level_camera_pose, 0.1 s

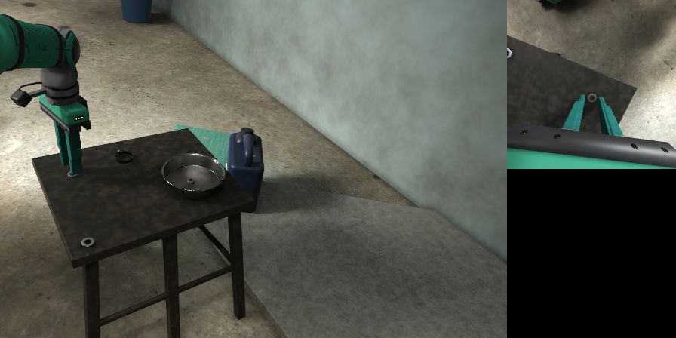R -336 597 772, 0 100 0, -73 1 68, 32. Camera 1054, 9 58 81, 99 -15 0
R416649443500600500427501568032

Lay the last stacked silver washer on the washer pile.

R416652443500600499427501568032
